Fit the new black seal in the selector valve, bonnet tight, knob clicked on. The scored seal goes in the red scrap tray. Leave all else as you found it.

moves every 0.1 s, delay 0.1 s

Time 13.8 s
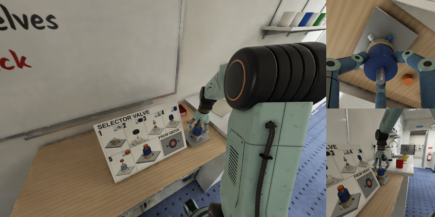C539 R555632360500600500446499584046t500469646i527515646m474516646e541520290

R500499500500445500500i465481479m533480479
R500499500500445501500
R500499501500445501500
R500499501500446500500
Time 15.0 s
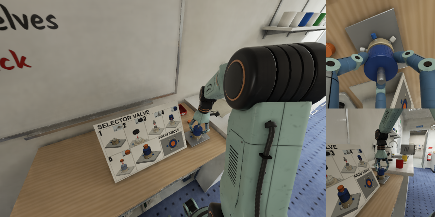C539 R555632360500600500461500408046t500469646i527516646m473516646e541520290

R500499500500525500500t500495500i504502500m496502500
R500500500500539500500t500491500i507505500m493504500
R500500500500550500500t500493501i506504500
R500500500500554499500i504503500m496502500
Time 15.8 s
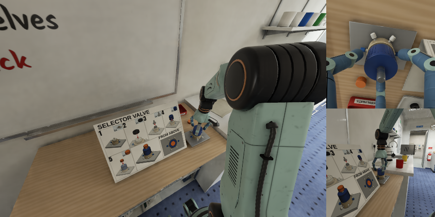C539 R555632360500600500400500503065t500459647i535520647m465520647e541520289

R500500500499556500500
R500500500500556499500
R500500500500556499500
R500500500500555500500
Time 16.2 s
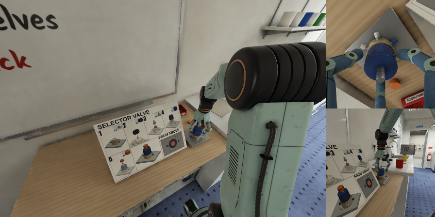C539 R555632360500600500437500578065t500459647i535520647m465520647e541520289

R500500500500556500500
R500500500500555500500
R500500500500555500500
R500500500500556500500
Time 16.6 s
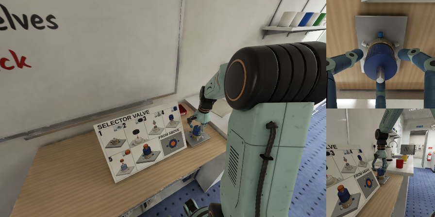C539 R555632360500600500516500599065t500459647i535520647m465520647e541520289

R500500500499555499500
R500500500499555499500
R500500500500555500500
R500500500500557500500
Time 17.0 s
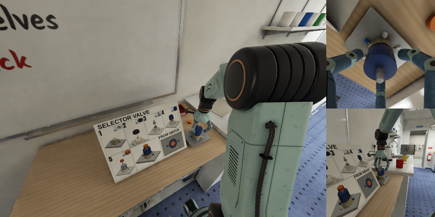C539 R555632360500600500585500553065t500459647i535520647m465520647e541520290

R500500500500555499500
R500500500500556499500
R500500500500555499500
R500500500500555499500
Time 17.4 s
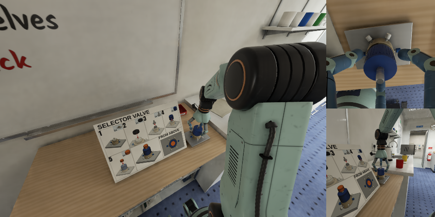C539 R555632360500600500595500470065t500459647i535520647m465520647e541520290

R500500500500555500500t500505500i496497500m504497500
R500500500500556500500
R500500500500553499500t500505500i496498500m504498500
R500501500500540499500t500505500i496498500m504498500
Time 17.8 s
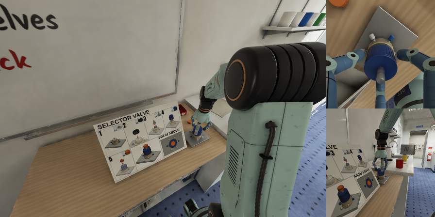C539 R555632360500600500540500408059t500463647i533519647m467519647e541520290

R500501500500524500500t500505500i496498500m504498500
R500501500500512500500t500505500i496498500m504498500
Rt500505500i496498500m504498500
Rt500501500i499500500m501499500
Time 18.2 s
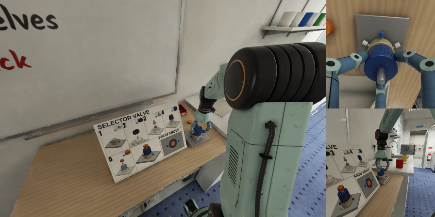C539 R555632360500600500498500400050t500468647i529517647m471517647e541520290

Rt500512496i486492495m514491495
R500500500500498500500t500523490i473484486m527484486
R500500500500488500500t500530485i465480478m536479478
R500500500500476500500t500529486i466480479
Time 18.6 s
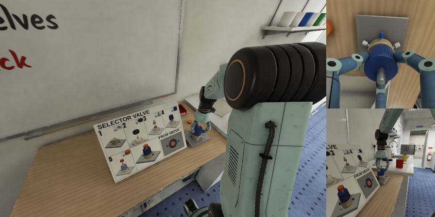C539 R555632360500600500499500400047t500469647i527516646m472516646e541520290

R500499500500462500500
R500499499500450501500i467480480
R500499499500446501500
R501499500500445500500
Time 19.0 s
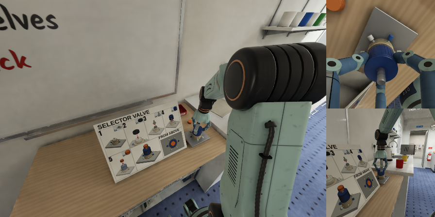C539 R555632360500600500551500414045t500470646i526516646m473516646e541520290

R501499500500446500500
R501499500500446501500
R501499500500446501500
R501499500501445501500
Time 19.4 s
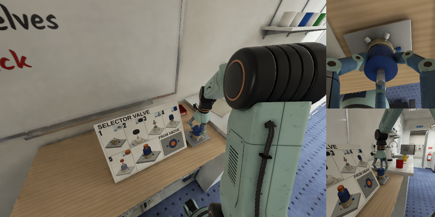C539 R555632360500600500598500481045t500470646i526516646m472515646e542520290

R501499500501445501500
R501499500500445500500
R501499500500444500500
R501499501500444501500
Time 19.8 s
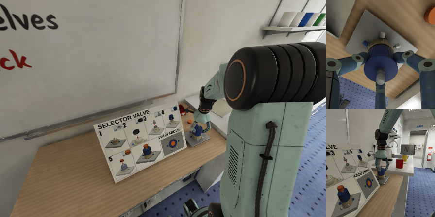C539 R555632360500600500580500560045t500470646i526516646m473516646e541520290

R501499501500445501500
R501499501500446501500
R501499501500446501500
R501499501500445500500
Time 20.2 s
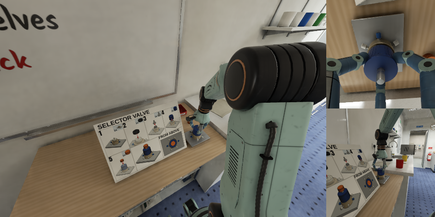C539 R555632360500600500508500600045t500470646i526516646m473516646e541520290

R501499501500445500500
R501499501500445501500
R500499501500446501500
R500499501500446500500
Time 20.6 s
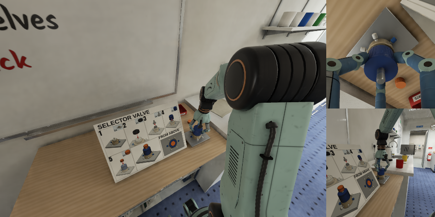C539 R555632360500600500430500572045t500470646i527516646m473516646e541520289

R500499501500445500500
R500499501500446501500
R500499501500446501500
R500499501500445500500
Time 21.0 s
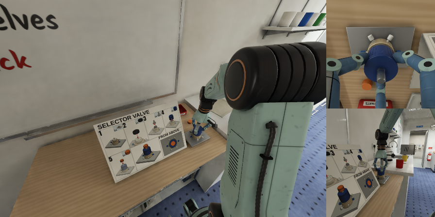C539 R555632360500600500400500497045t500470646i527516646m473516646e541520290

R500499501500444500500
R500499500500447501500
R500499500500456501500
R500499500500468500500t500522491i474484487m527485486
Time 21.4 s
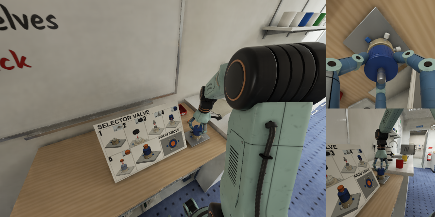C539 R555632360500600500435500424045t500470646i526516646m473516646e541520290

R500499500500482500500t500508498i491494497m510494497
R500498500500495500500t500499500i501500500m499500500
R500498500500511500500t500497500i503501500m498501500
R500499500500525500500t500495500i504502500m496502500
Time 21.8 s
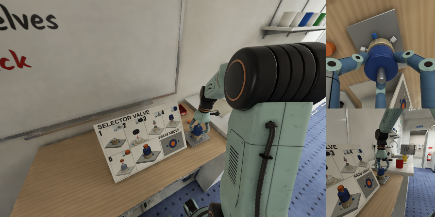C539 R555632360500600500461500408048t500469647i528516646m472517647e541520290

R500500500500539500500t500491500i507504500m493504500
R500500500500550499500i507504500m493504500
R500500499499554499500t500495500i504502500m496502500
R500500499499556500500i501501500m499500500
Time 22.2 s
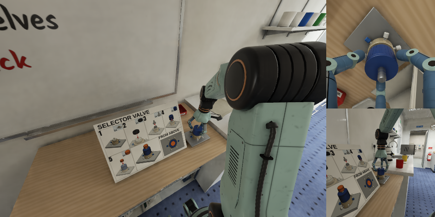C539 R555631360500600500418500443063t500461647i534520646m466520647e541520289

R500500500500556500500
R500500500500555499500
R500500500500555499500
R500500500500555500500
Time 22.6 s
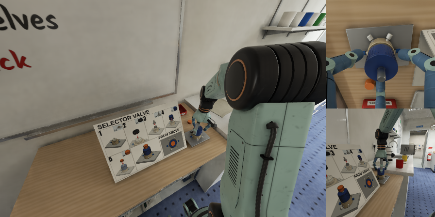C539 R555631360500600500403500524066t500459646i535521646m464520646e541520289

R500500500500555500500
R500500500500555500500
R499500501500556500500
R500500501499556500500
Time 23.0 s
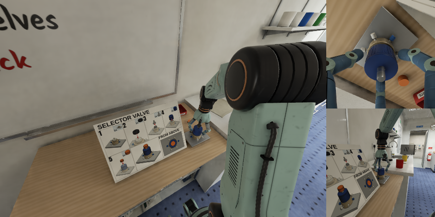C539 R555631360500600500454500589066t500459646i535521646m465520646e541520289

R500500500499555500500
R500500500500555499500
R500500499500555499500
R500500499500555500500
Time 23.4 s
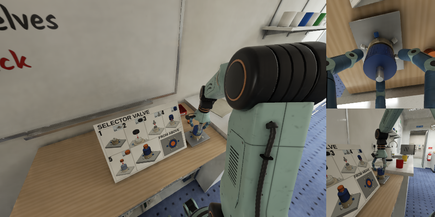C539 R555631360500600500537500593066t500459646i535521646m465520646e541520289

R500500500500555500500
R500500501500556499500
R500500500500556499500
R500500500500555500500
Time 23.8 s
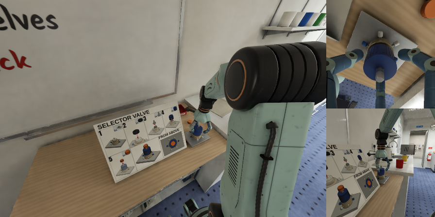C539 R555631360500600500594500533066t500459646i535521646m465520646e541520289

R500500500500555500500
R500500500500555499500
R500500500500555499500
R500500500500555500500t500505500i496497500m504498500
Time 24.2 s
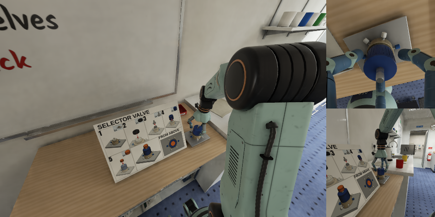C539 R555631360500600500587500451066t500459646i535521646m465520646e541520289

R500500500500556500500
R500500500500554499500t500505500m504498500
R500501500500540499500t500505500i496498500m504498500
R500501500500526500500t500505500i496498500m504498500
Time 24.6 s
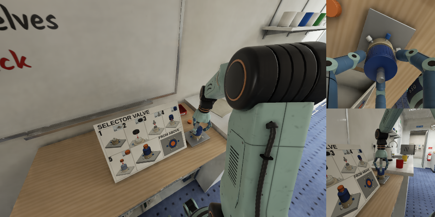C539 R555631360500600500523500403057t500464646i532518646m468519647e541520289

R500501500500512500500t500505500i496498500m504498500
Rt500502500i496498500m504497500
Rt500499500i499500500m500499500
Rt500511496i487493495m513492495
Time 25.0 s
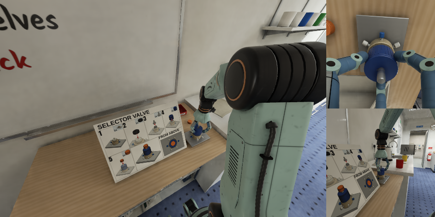C539 R555632360500600500499500400050t500468647i529516647m471517647e541520289

R500500500500498500500t500523491i474485487m526484487
R500500500500489500500t500531486i465480479m535479479
R500499500500476501500
R500499500500462501500t500528487i468480481
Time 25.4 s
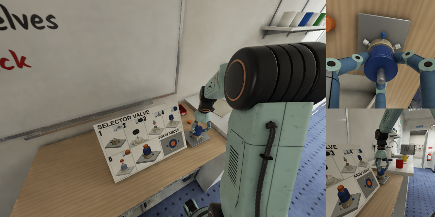C539 R555632360500600500511500401046t500470646i526516646m472516646e541520289

R500499500500451500500m535481480
R500499500500445500500
R500499499500445500500
R500499499500446501500
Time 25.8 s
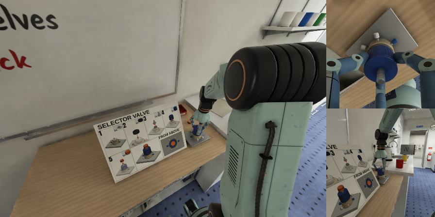C539 R555632360500600500576500435046t500470646i526516646m472516646e541520290

R500499500500445501500
R501499500500445500500
R501499500500445500500
R501499500500445501500
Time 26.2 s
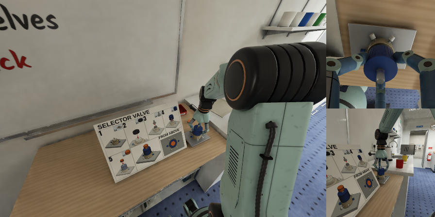C539 R555632360501600500599499513046t500470646i526515646m472516646e541520289

R501499500500445501500
R501499500500446500500
R501499500500445500500
R501499501500445501500
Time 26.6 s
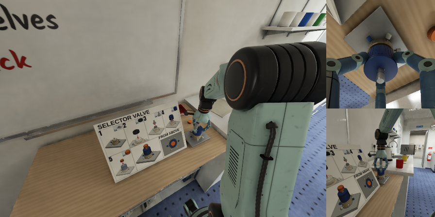C539 R555632360501600500557500582046t500470646i527515646m473516646e541520289

R501499501500444501500
R501499501500445501500
R501499501500445500500
R501499501500446500500
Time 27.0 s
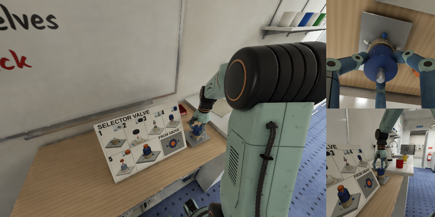C539 R555632360500600500476500597046t500470646i527515646m473516646e541520289

R501500501500445501500
R501500501500445501500
R500499501500446500500
R500499501500445500500
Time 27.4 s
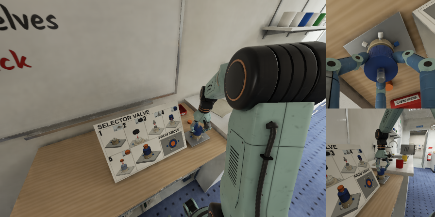C539 R555632360500600500412500547046t500470646i527515646m473516646e541520289

R500500501500446501500
R500500501500445501500
R500499501500446501500
R500500501500445500500
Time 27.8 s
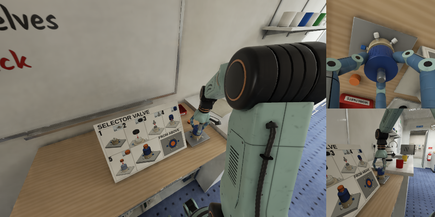C539 R555631360500600500406500466046t500470646i527515646m473516646e541520290

R500500500500447500500
R500499500500456501500i467479480m533480480
R500500500500467501500t500522491i474484487m526484487
R500499500500482500500t500508498i491494497m510494497
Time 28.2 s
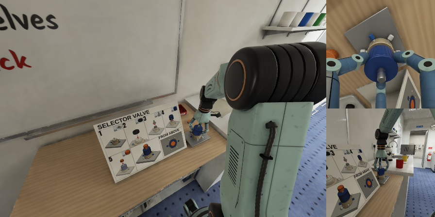C539 R555631360500600500452499412046t500470646i527515646m473516646e541520289

R500498500500496500500t500499500i501500500m499501500
R500499500500510500500t500497500i503501500m498502500
R500499500500522500500t500495500i504502500m496502500
R500499500500534500500t500492500i506504500m493503500
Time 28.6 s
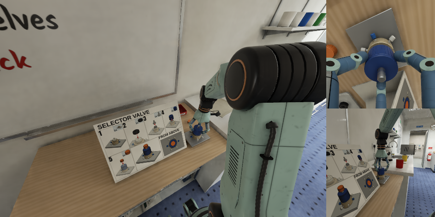C539 R555631360500600500451500413052t500467646i530516646m471518646e541520289

R500500500500544499500t500492500i507505500
R500501500500548499500t500495500i504503500m496501500
R499500500500549500500i501501500m499500500
R500500500500548500500
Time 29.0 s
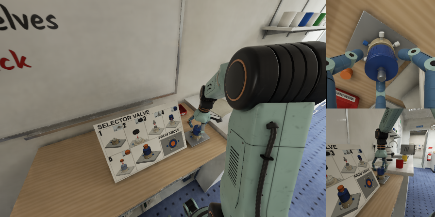C539 R555631360500600500408500461066t500459646i536521646m465520646e541520289

R500500500499549500500t500504500i496498500m504498500
R500500500499548500500
R500500500500546499500t500505500i496498500m504498500
R500501500500535499500t500505500i496498500m504498500
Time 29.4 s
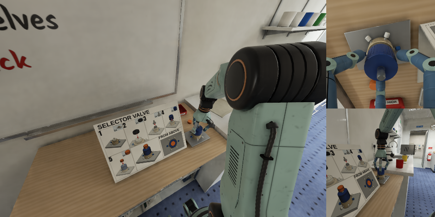C539 R555631360500600500406500533059t500462646i533519646m468519647e541520289

R500501500500523500500i496498500m504498500
R500501500500511500500t500504500i496497500m504498500
R500500500500503500500t500499500i496497500m504497500
R500500500t500499500i501500500m504497500
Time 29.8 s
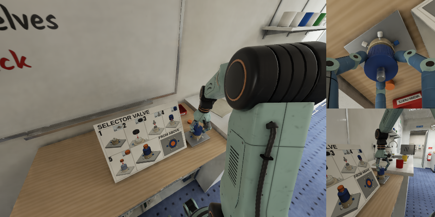C539 R555631360500600500420500560051t500466647i530517647m471517647e541520289

Rt500511497i487493496m513493496
Rt500523492i474485487m525485487
Rt500530487i464479479m535480478
hold
hold
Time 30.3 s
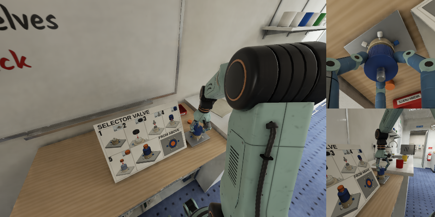C539 R555631360500600500420500560047t500469646i528516646m474515646e541520289

R500499500500490500500i466480480
R500499500500478500500
R500498500500466501500
R500498500500458501500
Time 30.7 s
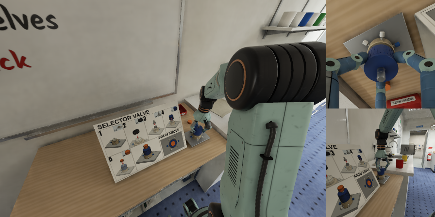C539 R555632360500600500411500546046t500469646i528516646m474515646e541520289

R500498500500454500500
R500498500501453500500
R500497500500454501500
R500497500500453501500
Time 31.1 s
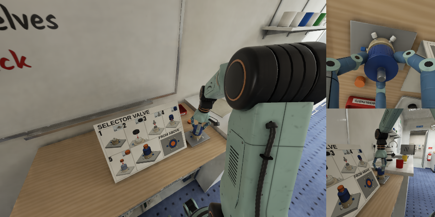C539 R555631360500600500402500481046t500469646i528516646m474516646e541520289

R500497500500453501500
R500497499501454500500
R501498499500462500500
R500499500500472500500
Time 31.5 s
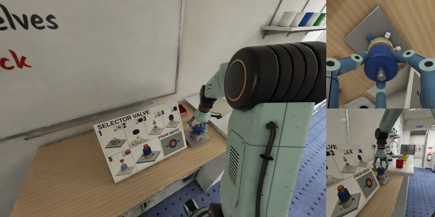C539 R555631360500600500438500421046t500469646i528516646m474516646e541520289

R500500500500484500500
hold
hold
hold
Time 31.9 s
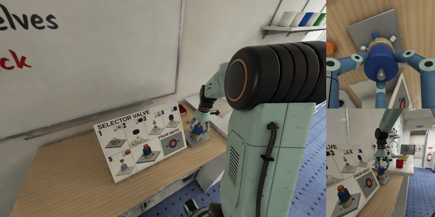C539 R555630360500600500462500408046t500469646i528516646m474516646e541520289

R500496500
R500491500500502500500
R500481500500505500500
R500470500500508500500
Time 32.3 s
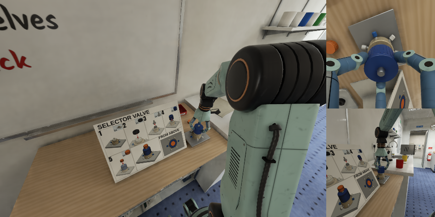C539 R555628360500600500459500409046t500469646i528516646m474516646e541519288

R500461501500510500500t500527488i465481480
R502460499500511500500
R507472492500512500500
R513492483499513500500
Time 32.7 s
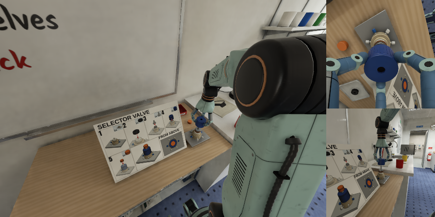C539 R556612359500600501446501416046t500469646i528516646m474516646e540517281

R521513473499513500500
R527530466500512500500
R527544466500512500500
R522551471500512500500
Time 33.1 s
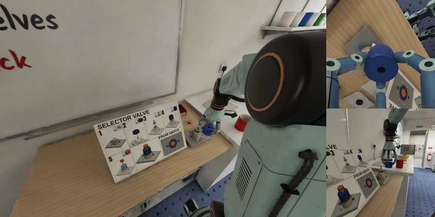C539 R565620347500600500430500428046t500469646i527516646m474516646e541515275

R515549480500513500500
R509542488499512499500
R504529494499510499500
R501517498500507499500
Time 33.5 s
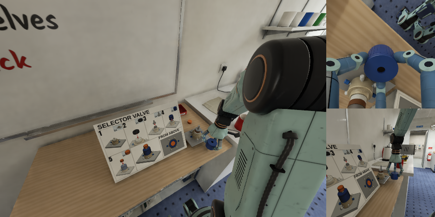C539 R571640339499600499418499442046t500469646i527516646m474516646e544517282

R500509499
R500505499500501500500
R500502500
hold
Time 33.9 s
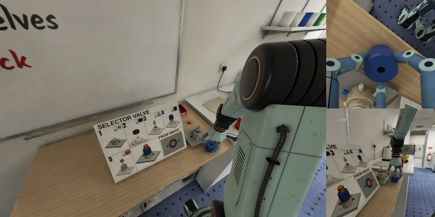C539 R571644339500600500416499446046t500469646i527516646m474516646e545518285

hold
Rt500514495i481490492m519489492
R500499500t500501500i499500500m501500500
R500496500t500498500i502501500m498501500
R500492500t500496500i503502500m497502500
R500482500t500491500i507504500m492504500
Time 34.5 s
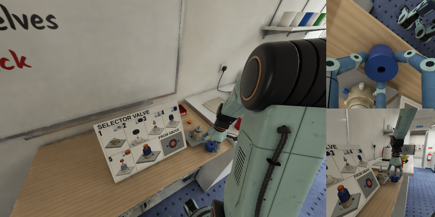C539 R571643339500600500416499446051t500467646i530518646m472517647e545518285

R500472501t500491500i507504500m491504500
R498458503t500494500i505502500m494503500
R494449508t500506500i495496500m506496500
R486454518500500500500t500511500i490494500m510494500
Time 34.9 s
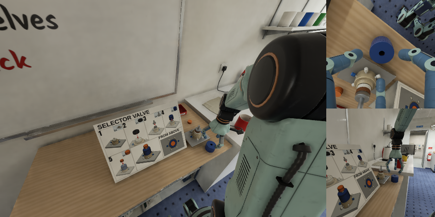C539 R571628340500600500415500447067t500458646i536521646m464521646e542515277

R477467529t500511500i490494500m510494500
R471484538t500510500i491495500
R470501539t500506498i492495497m509495497
R477509530t500502500i497498500m504498500
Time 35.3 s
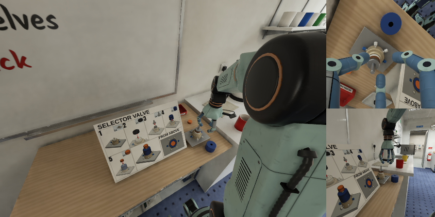C539 R561616353500600500415500447041t500472646i525514646m475515646e541515276

R486510519t500505498i492495497m509495497
R494506508t500514495i482490492m518490492
Rt500501500i498499499m503498499
Rt500507498i491495496m509495496
